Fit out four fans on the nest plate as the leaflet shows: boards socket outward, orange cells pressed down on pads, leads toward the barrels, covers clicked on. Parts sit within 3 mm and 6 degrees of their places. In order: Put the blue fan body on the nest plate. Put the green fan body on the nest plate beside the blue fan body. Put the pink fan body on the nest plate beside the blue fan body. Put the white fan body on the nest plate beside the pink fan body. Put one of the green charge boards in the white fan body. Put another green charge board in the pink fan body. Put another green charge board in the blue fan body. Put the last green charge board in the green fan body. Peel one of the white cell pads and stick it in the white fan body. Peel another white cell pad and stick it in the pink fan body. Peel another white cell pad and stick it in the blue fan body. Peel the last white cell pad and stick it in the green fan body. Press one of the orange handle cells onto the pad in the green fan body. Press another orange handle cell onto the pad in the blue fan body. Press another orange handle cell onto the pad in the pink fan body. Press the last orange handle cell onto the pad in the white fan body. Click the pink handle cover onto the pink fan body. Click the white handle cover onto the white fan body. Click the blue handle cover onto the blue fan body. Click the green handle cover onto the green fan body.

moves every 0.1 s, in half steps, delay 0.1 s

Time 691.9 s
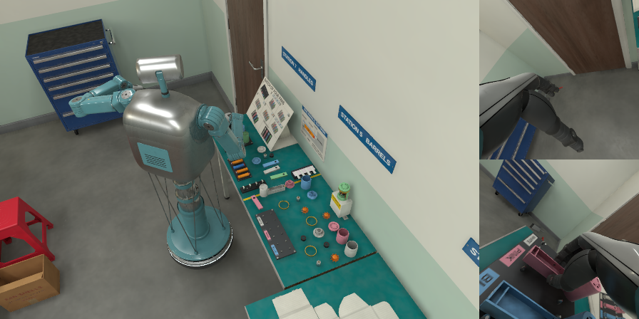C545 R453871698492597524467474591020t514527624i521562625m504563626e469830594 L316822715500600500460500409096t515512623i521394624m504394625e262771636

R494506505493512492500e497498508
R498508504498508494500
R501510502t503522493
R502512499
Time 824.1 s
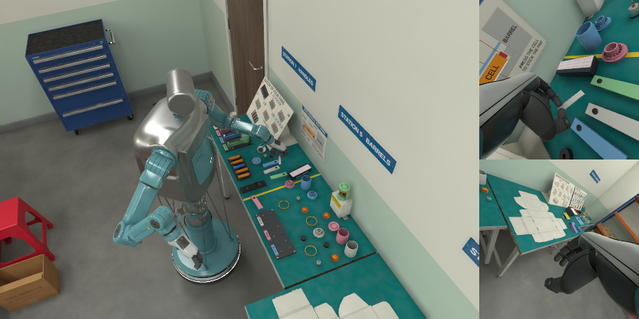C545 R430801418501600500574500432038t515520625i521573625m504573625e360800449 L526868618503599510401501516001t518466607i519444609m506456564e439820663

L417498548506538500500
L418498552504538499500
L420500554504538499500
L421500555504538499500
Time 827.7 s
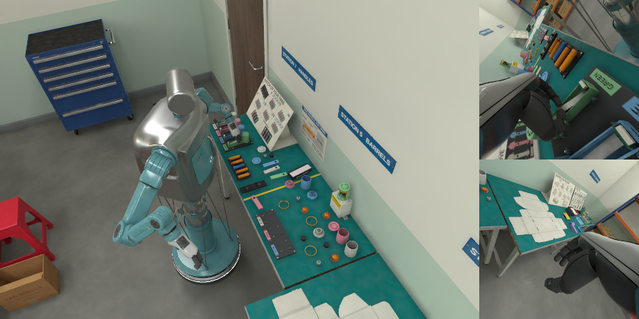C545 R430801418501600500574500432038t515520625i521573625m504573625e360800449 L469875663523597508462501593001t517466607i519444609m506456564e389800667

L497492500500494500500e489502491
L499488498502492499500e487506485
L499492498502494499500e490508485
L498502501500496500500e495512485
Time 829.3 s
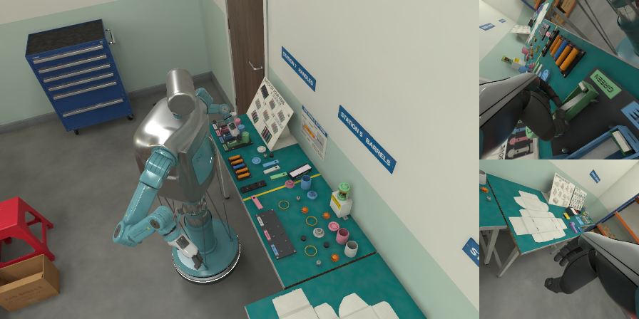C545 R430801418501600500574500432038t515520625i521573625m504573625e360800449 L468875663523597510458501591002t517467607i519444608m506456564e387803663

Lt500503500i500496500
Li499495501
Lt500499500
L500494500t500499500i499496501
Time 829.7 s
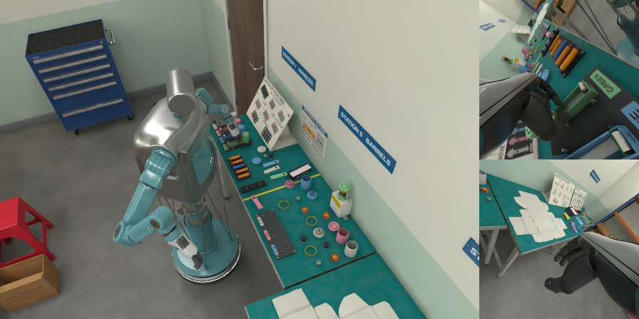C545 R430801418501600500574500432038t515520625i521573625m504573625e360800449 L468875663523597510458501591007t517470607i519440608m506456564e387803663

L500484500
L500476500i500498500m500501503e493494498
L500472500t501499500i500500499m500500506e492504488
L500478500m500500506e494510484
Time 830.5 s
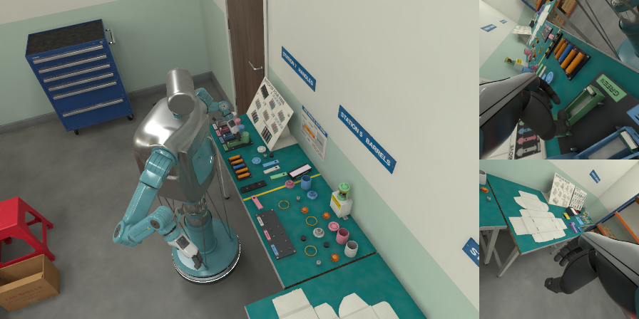C545 R430801418501600500574500432038t515520625i521573625m504573625e360800449 L468869663523597510458501591006t518468607i518438608m506456573e385803661

B496498503
B485494510
B471488519
L494498500 B459483526
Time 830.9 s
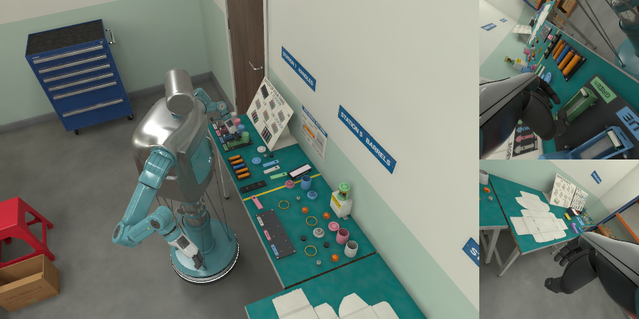C545 R430801418500600500575500434038t515520625i521573625m504573625e358800449 L462870664522597510456501590006t518468607i518438608m506456574e381803661

B453481530
B454481530
B461483526
B473488518
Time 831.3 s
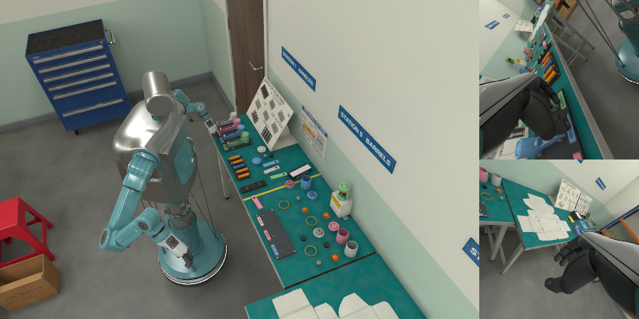C545 R419801419501600500581499442038t515520625i521573625m504573625e345800442 L427869667522597513447501585006t518468607i518438608m506456574e346803655

B487495508
hold
hold
hold
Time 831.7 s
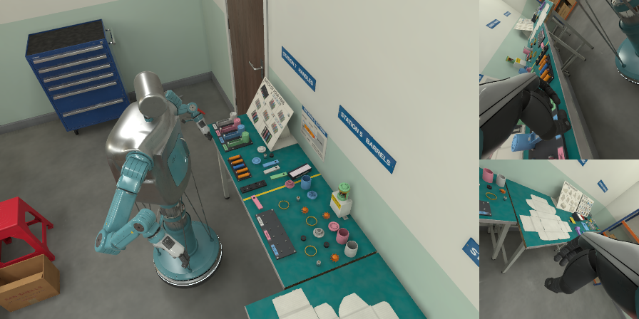C545 R418801419501600500582500443038t515520625i521573625m504573625e344800441 L423869667521597513446501584006t518468607i518438608m506456574e341803654

hold
hold
hold
hold
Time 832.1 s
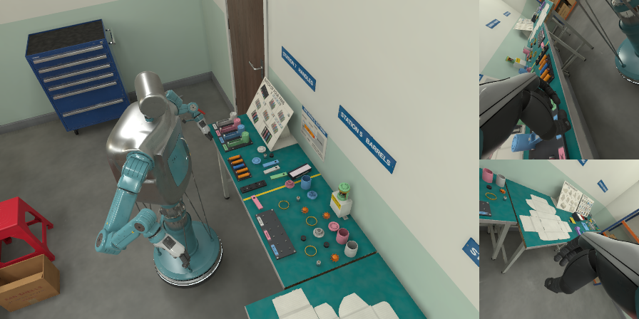C545 R418801419501600500582500443038t515520625i521573625m504573625e344800441 L423869667521597513446501584006t518468607i518438608m506456574e341803654

Lt500502502i499498504m500500502
Lt500512512i498486514m499499516
Lt501527517i498471517m498481539
Lt499537514i503463511m496448547
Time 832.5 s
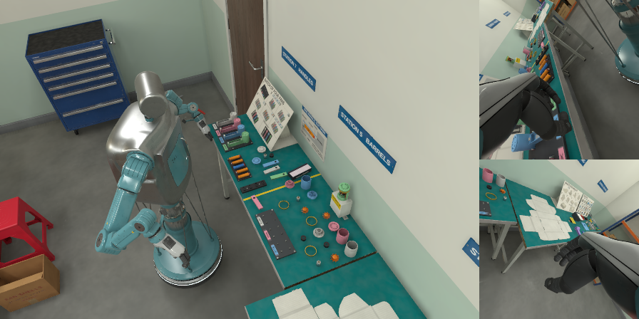C545 R418801419501600500582500443038t515520625i521573625m504573625e344800441 L422869667521597513446501584026t518480618i516423622m505455593e341803654

Li502472502m498445534
Lt497518500i505487499m500459512
Lt498508498i503496499m501479500
hold
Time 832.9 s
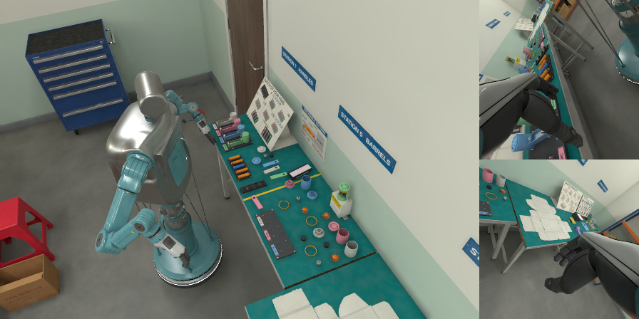C545 R418801419501600500582500443038t515520625i521573625m504573625e344800441 L422869667521597513446501584096t516510624i521395625m504399626e341803654

hold
L514494480t500493501i500503501m500504500
L530488458498502501500t500489501i500509501m500511500
L544488438495506504500t500487501i500511501m500512500
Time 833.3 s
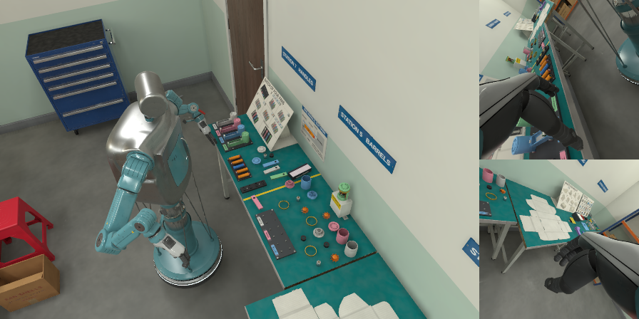C545 R418801419501600500582500443038t515520625i521573625m504573625e344800441 L424869664521597513446501584096t515508624i521396625m504397625e341803654

L555492423492508507500t500488500i500512500m500512500
L560494416491510508500t500488500i500511500m500512500
L560496414492510507500t500488500i500511500m500512500
L560498414492508507500t500486500i500511500m500512500
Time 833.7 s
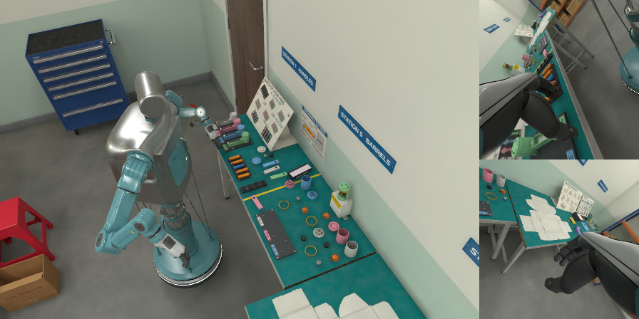C545 R418801419501600500582500443038t515520625i521573625m504573625e344800441 L438867646517598506452503588062t515491624i521414626m504415625e352809658

L560498414492508507500t500488500i500511500m500512500e567544501
L561498415494508505500t500490500i500512500m500512500e571546494
L560498414494508505500t500491500i500512500m500512500e576544490
L560500414492508507500t500499500i500503500m500501500e579540484
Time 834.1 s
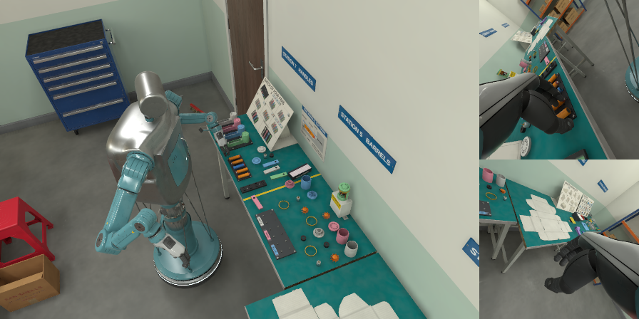C545 R418801419501600500582500443038t515520625i521573625m504573625e344800441 L449867629513599502456504590037t515479625i521426626m504428625e363817658

L561500415492508507500t501485496i500511497m500505498e584538478
L561498415494508505500t500498500i500504500m500502500e586534471
L560498414492508507500t500494499i500506499m500503500e585532464
L559500415492508507500t501483495i499512497m500507498
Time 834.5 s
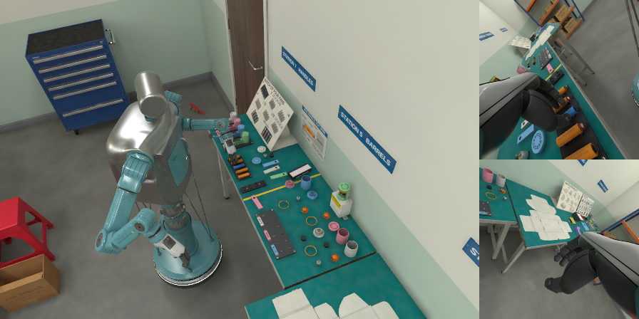C545 R418801419501600500582500443038t515520625i521573625m504573625e344800441 L462867611508600496461506592022t516471623i521435625m504433625e381825654

L557502419492510507500t500499500i500501500m500501500
L547502433494506505500t501490497i500506498m500504499
L533502453497502503500t499512503i501492502m500497501
L517500474m500498501
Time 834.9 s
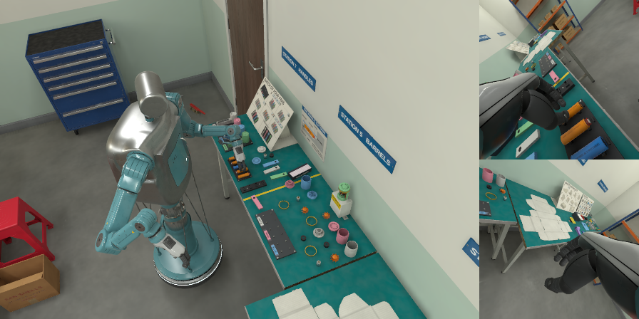C545 R418801419501600500582500443038t515520625i521573625m504573625e344800441 L474867594502600492466509594009t516463622i521441623m504436624e401829644

hold
hold
hold
L500518500
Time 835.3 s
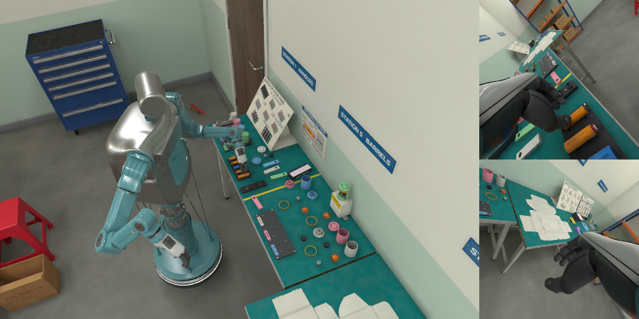C545 R418801419501600500582500443038t515520625i521573625m504573625e344800441 L474867593503600492466509594024t515473624i521434625m504434625e401830643

L503536500
L503538500
L503532500
L500528500
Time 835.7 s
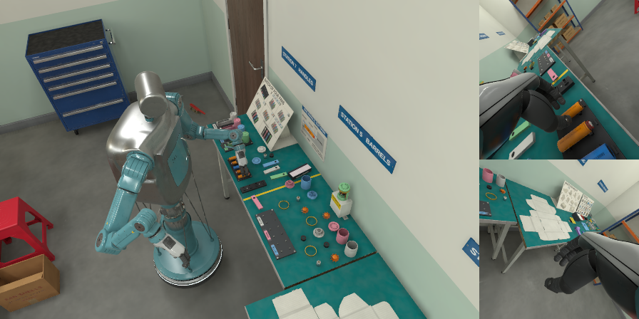C545 R418801419501600500582500443038t515520625i521573625m504573625e344800441 L475874593503600491466509594024t515473624i521434625m504434625e401830642

L498522501
L498512501
hold
hold
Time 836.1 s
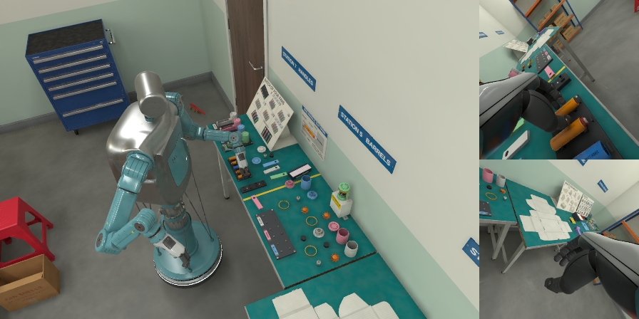C545 R418801419501600500582500443038t515520625i521573625m504573625e344800441 L475878593503600491466509594024t515473624i521434625m504434625e401830642

L500500500t500498500i500501500m500503500
Lt500496500i500504500m500505500
Lt500496500
Lt500496500i500504500m500505500
Lt500497500i500504500m500500499
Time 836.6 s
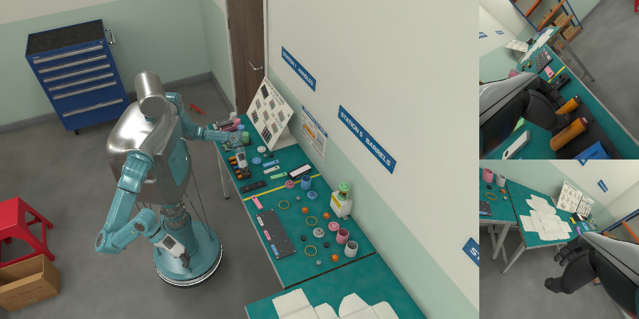C545 R418801419501600500582500443038t515520625i521573625m504573625e344800441 L475878593503600491466509594017t515469624i521437625m504438625e401830642

Lt500499500i500504500m500499500
Lt500498499i500501499m500502499
Lt501492498i499504498m500505499
Lt501486496i499508497m500506498
Lt501485495i499509497m500506498
L500498500
L500486500m501506498
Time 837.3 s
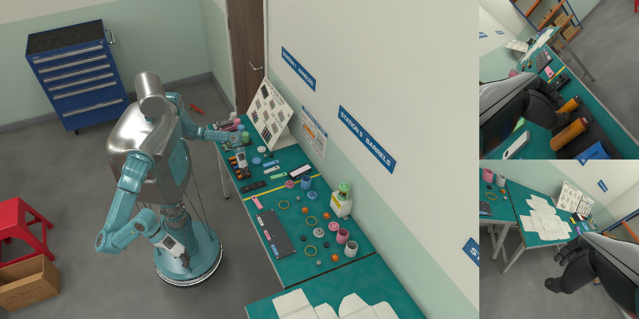C545 R418801419501600500582500443038t515520625i521573625m504573625e344800441 L475877593503600491466509594013t515467624i521440625m504439625e401830642

L501472504t501487496i500509497e498500501
L497458524
L491452548
L487460577
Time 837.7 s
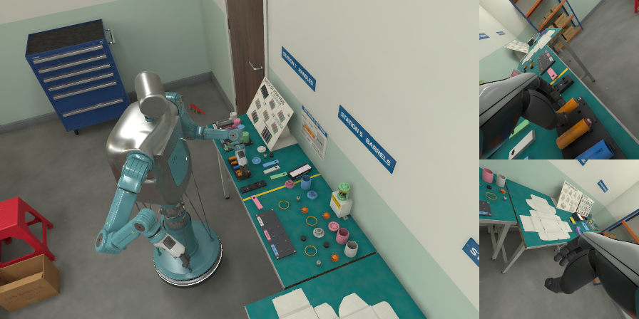C545 R418801419501600500582500443038t515520625i521573625m504573625e344800441 L474871596503600492466509594012t515467624i521440625m505439625e399829645

L484474598
L481486609
L479494611e470474547
L479498611e472476540
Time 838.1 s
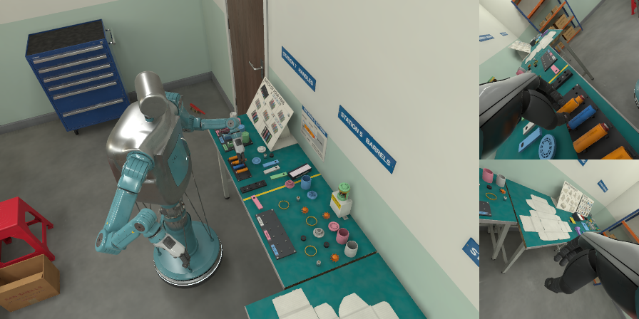C545 R418801419501600500582500443038t515520625i521573625m504573625e344800441 L470866617503600491466509594012t515467624i521440625m505439625e393823657

L482498611
L482498611
L482500611
L479504611
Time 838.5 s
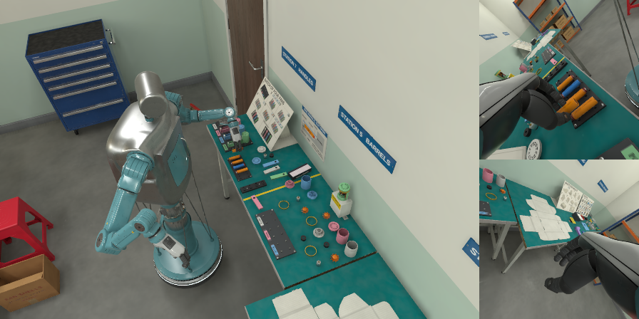C545 R418801419501600500582500443038t515520625i521573625m504573625e344800441 L467865638503600491466510593012t515467624i521440625m505439625e390819664

L481508604501498502500
L486516578
L492520549
L496514522
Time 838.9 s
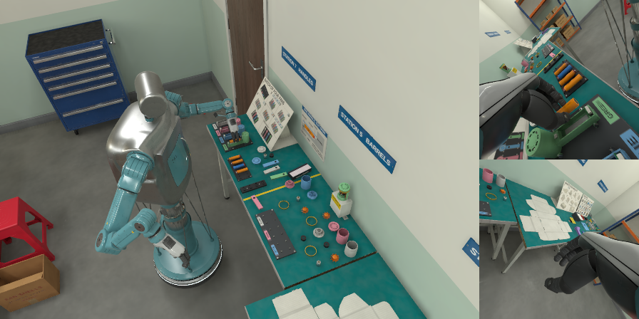C545 R418801419501600500582500443038t515520625i521573625m504573625e344800441 L463867659503600491465510593012t515467624i521440625m505439625e389814669

hold
L500502500
hold
hold
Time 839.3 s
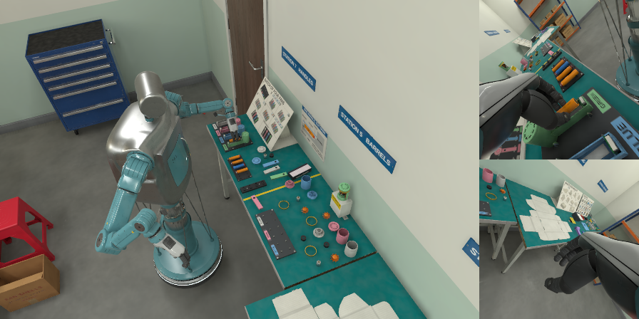C545 R418801419501600500582500443038t515520625i521573625m504573625e344800441 L462869662503600491465509593012t515467624i521440625m505439625e389814670

L500504500502500499500
L499506498502502499500
L499510498
L500510500
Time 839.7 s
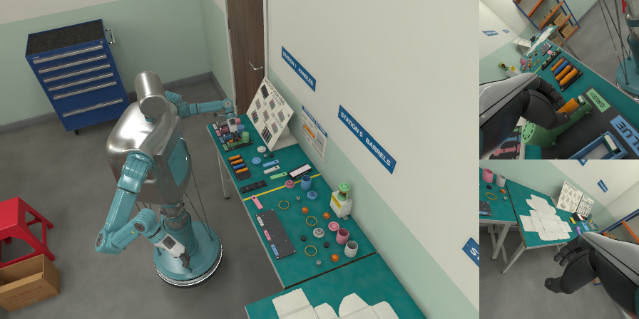C545 R418801419501600500582500443038t515520625i521573625m504573625e344800441 L462870662503600492466508594012t515467624i521440625m505439625e389814670

L500510500
L500508500
L500506500
L500500500
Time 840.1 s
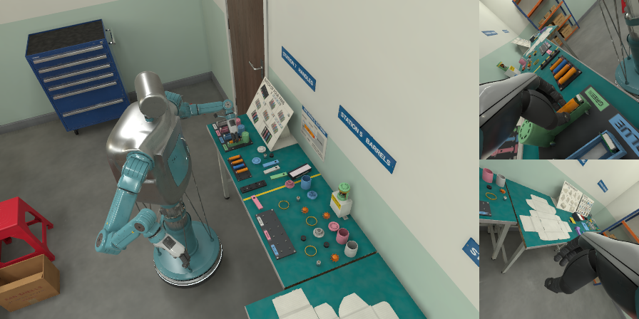C545 R418801419501600500582500443038t515520625i521573625m504573625e344800441 L462871662503600492466509594012t515467624i521440625m505440625e390814669

hold
hold
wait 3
L502500499t501493498i500504499m500503499
Lt500501500i500501500m500501500
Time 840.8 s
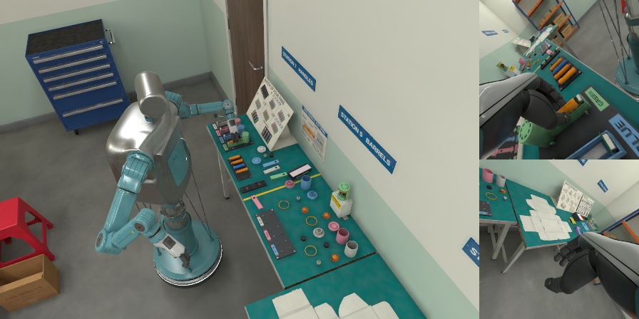C545 R418801419501600500582500443038t515520625i521573625m504573625e344800441 L462871662503600492466509594012t515467624i521440625m505440625e390814669

Li500499500m500499500
Lt500501500i500498500m500498500
Lt500501500i500497500m500497500
Lt500502500m500497500
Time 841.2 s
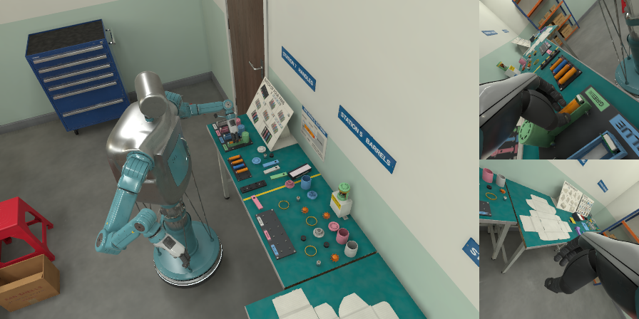C545 R418801419501600500582500443038t515520625i521573625m504573625e344800441 L462871662503600492466508594015t516469624i521439625m505438625e390814669

Lt500503500
hold
L501496502504500502500t500496500i500503500m500505500
L506488500512500505500t500496500
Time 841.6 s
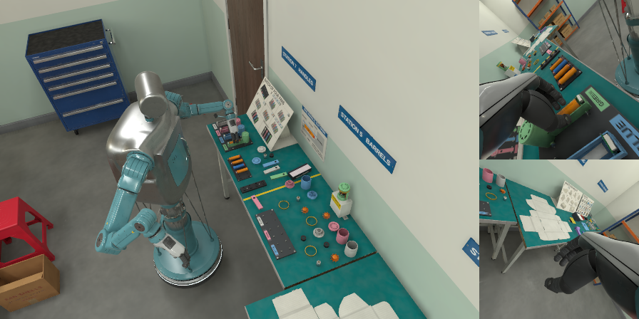C545 R418801419501600500582500443038t515520625i521573625m504573625e344800441 L462871662503600493466507594019t515471624i521437625m505437625e390814669

L506488500515500505500t500496500i500504500
Lt500497500i500504500m500505500
L500502500t500497500m500505500
L499504498t499497500i500504500m500505500
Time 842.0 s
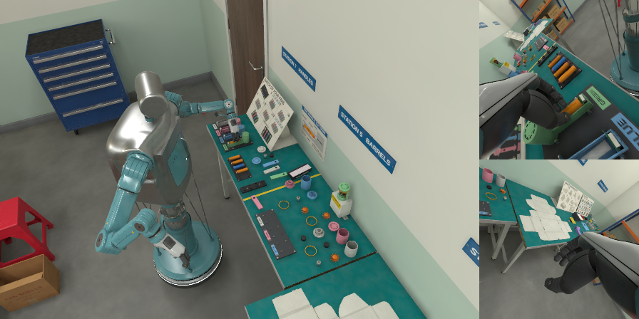C545 R418801419501600500582500443038t515520625i521573625m504573625e344800441 L463870662500600500466500594009t516466624i521441625m505443625e390813671

L499506498t499497500i500504500m500505500
L498508501t500497500i500504500m499500500
L500510503t500496500i500504500
L500514503t500496500i500504500
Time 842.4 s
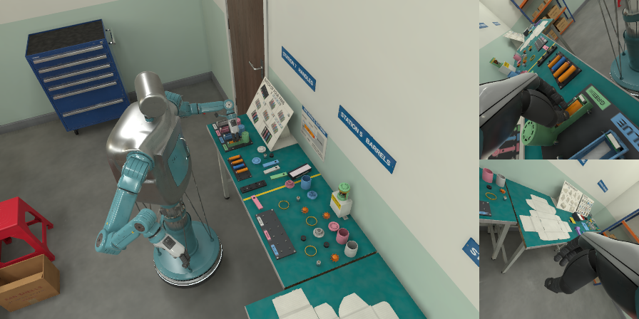C545 R418801419501600500582500443038t515520625i521573625m504573625e344800441 L463871662501600500466500594002t515463624i521446625m504445625e390813670

L500514503t500496500i499500500
L498514501t500496500i500499500
Lt500495500
Lt500495498i500506498m501503498
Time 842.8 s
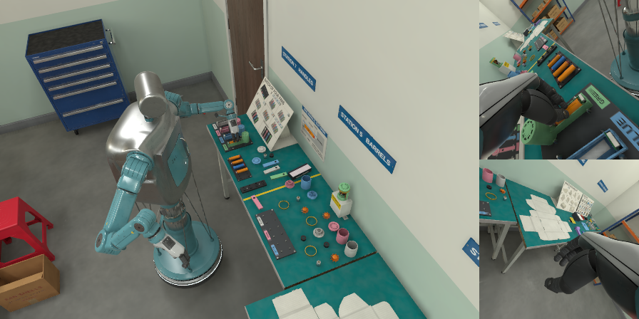C545 R418801419501600500582500443038t515520625i521573625m504573625e344800441 L463871662501600500466500594001t515461625i521445626m504444626e390813670

Lt500494497i499507498
L500510500t500496498i499505499m501503499
L500502500t500502500i500498500m500497500
L500492500t500509500i500490500m500492500
L502482499t500511500i500488500m500490500
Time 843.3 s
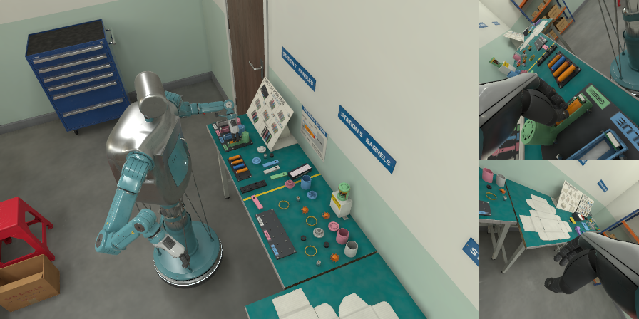C545 R418801419501600500582500443038t515520625i521573625m504573625e344800441 L463870662500600500466500594002t515462624i521446626m504443625e390813670

L501476483497500500500t500504500i500495500m500498500
L497476457496500498500t500505500i500494500m500496500
L495486433496500498500i500497500
L496496416493500498500
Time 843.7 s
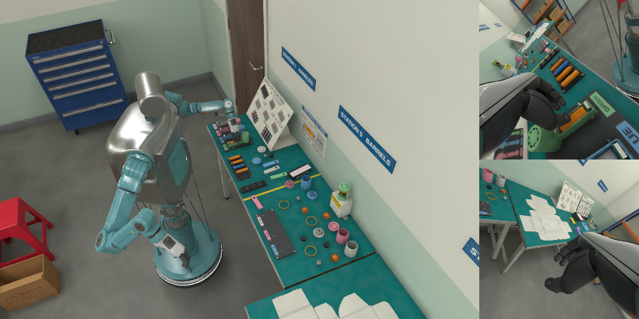C545 R418801419501600500582500443038t515520625i521573625m504573625e344800441 L463866658501600499466502594017t515469624i521437626m504437625e389813670

L495502409492500497500
L497506410492500497500
L496508422493500498500
L497508442
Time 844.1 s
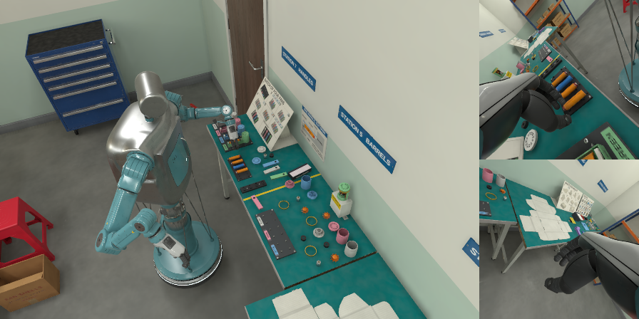C545 R418801419501600500582500443038t515520625i521573625m504573625e344800441 L462866637503600493466507594023t515472624i521434626m504434625e385819664

L498506464497500500500
L500502484
hold
L500500500
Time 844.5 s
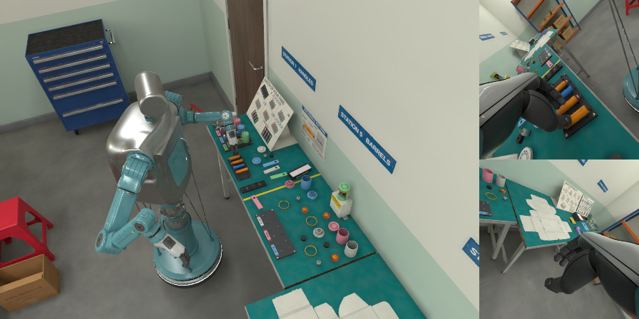C545 R418801419501600500582500443038t515520625i521573625m504573625e344800441 L462867631503600492466509594023t515472624i521434626m504434625e385820662

hold
L500510500
L498526501
L498536501
L498536501
